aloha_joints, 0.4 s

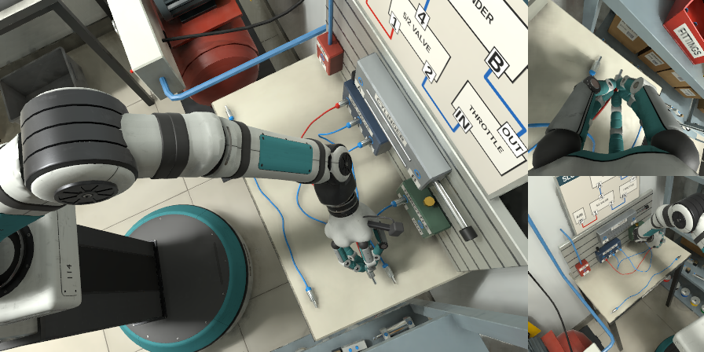R joints -2 61 84 115 -49 60, 687 -148 74, 14 -68 -72, -98 3 -22, 9, tips 0 -12 147, 12 -4 147, 7 10 147, -7 11 148, -11 -4 147. Torso joints 780. Camera 594 -171 884, -8 31 -95, 96 -23 -16
[-0.040, 1.061, 1.473, 2.000, -0.860, 1.051, 0.06, 0.000, -0.012, 0.147, 0.012, -0.004, 0.147, 0.007, 0.010, 0.147, -0.007, 0.011, 0.148, -0.011, -0.004, 0.147, 0.780]

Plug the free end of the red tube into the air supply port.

[-0.130, 0.860, 1.881, 1.680, -0.761, 1.315, 0.00, 0.000, -0.011, 0.147, 0.011, -0.003, 0.147, 0.007, 0.009, 0.147, -0.005, 0.004, 0.145, -0.009, -0.001, 0.146, 0.780]
